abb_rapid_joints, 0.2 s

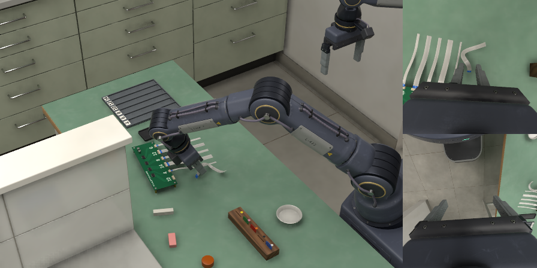R joints -47 31 4 74 -15 91 52, 372 65 284, 0 0 -100, 0 100 0, 110. L joints 36 41 -10 62 11 84 41, 448 491 40, -2 -47 -88, -100 6 0, 28. Torso joints 493. Camera -756 1224 1347, 65 -40 -64, -53 -85 -1
T_ROB_R: MoveAbsJ [-46.7,30.8,4.0,73.7,-14.6,91.4,52.2], vmax, fine, tool0;
T_ROB_R: g_MoveTo 110.0;
T_ROB_L: MoveAbsJ [36.5,41.0,-10.2,62.2,11.4,83.6,40.5], vmax, fine, tool0;
T_ROB_L: g_MoveTo 27.7;
Set_torso [493.3];

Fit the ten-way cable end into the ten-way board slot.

T_ROB_L: MoveAbsJ [36.9,42.4,-10.2,61.9,11.6,83.2,40.2], vmax, fine, tool0;
